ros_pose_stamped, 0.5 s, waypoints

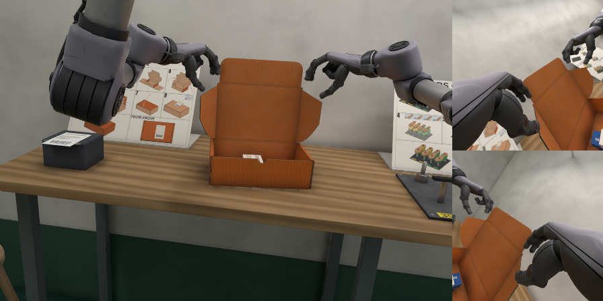R 494 -150 250, 45 44 -78, 64 46 62, 48, tips 15 15 124, 23 78 126, 5 78 125, -11 40 66, -27 38 59. L 504 141 251, 41 -47 -78, -60 50 -62, 49, tips 15 -15 124, 23 -78 126, 5 -79 125, -11 -40 66, -27 -38 59. Base. Camera -531 155 371, 95 -7 -29, -5 -100 6
right_pose: {position: {x: 0.4943, y: -0.1500, z: 0.2500}, orientation: {x: 0.416, y: 0.846, z: 0.315, w: 0.109}}
right_gripper: {position: 0.0482}
right_thumb: {thumb_x: 0.0151, thumb_y: 0.0152, thumb_z: 0.1244}
right_index: {index_x: 0.0233, index_y: 0.0783, index_z: 0.1255}
right_middle: {middle_x: 0.0050, middle_y: 0.0785, middle_z: 0.1254}
right_ring: {ring_x: -0.0113, ring_y: 0.0400, ring_z: 0.0664}
right_little: {little_x: -0.0271, little_y: 0.0379, little_z: 0.0593}
left_pose: {position: {x: 0.5044, y: 0.1408, z: 0.2511}, orientation: {x: -0.387, y: 0.860, z: -0.318, w: 0.096}}
left_gripper: {position: 0.0487}
left_thumb: {thumb_x: 0.0146, thumb_y: -0.0148, thumb_z: 0.1241}
left_index: {index_x: 0.0233, index_y: -0.0783, index_z: 0.1255}
left_middle: {middle_x: 0.0050, middle_y: -0.0787, middle_z: 0.1252}
left_ring: {ring_x: -0.0113, ring_y: -0.0400, ring_z: 0.0660}
left_little: {little_x: -0.0271, little_y: -0.0379, little_z: 0.0591}
base: {forward: 0.0000, left: 0.0000, turn_left: 0.000}

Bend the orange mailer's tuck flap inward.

right_pose: {position: {x: 0.5100, y: -0.1461, z: 0.2665}, orientation: {x: 0.486, y: 0.781, z: 0.392, w: -0.023}}
right_gripper: {position: 0.0404}
right_thumb: {thumb_x: 0.0151, thumb_y: 0.0199, thumb_z: 0.1239}
right_index: {index_x: 0.0233, index_y: 0.0746, index_z: 0.1250}
right_middle: {middle_x: 0.0050, middle_y: 0.0747, middle_z: 0.1249}
right_ring: {ring_x: -0.0113, ring_y: 0.0399, ring_z: 0.0654}
right_little: {little_x: -0.0271, little_y: 0.0369, little_z: 0.0593}
left_pose: {position: {x: 0.5199, y: 0.1353, z: 0.2677}, orientation: {x: -0.459, y: 0.794, z: -0.396, w: -0.036}}
left_gripper: {position: 0.0409}
left_thumb: {thumb_x: 0.0151, thumb_y: -0.0199, thumb_z: 0.1236}
left_index: {index_x: 0.0233, index_y: -0.0747, index_z: 0.1250}
left_middle: {middle_x: 0.0050, middle_y: -0.0754, middle_z: 0.1247}
left_ring: {ring_x: -0.0113, ring_y: -0.0400, ring_z: 0.0655}
left_little: {little_x: -0.0271, little_y: -0.0379, little_z: 0.0592}
base: {forward: 0.0002, left: 0.0002, turn_left: 0.000}
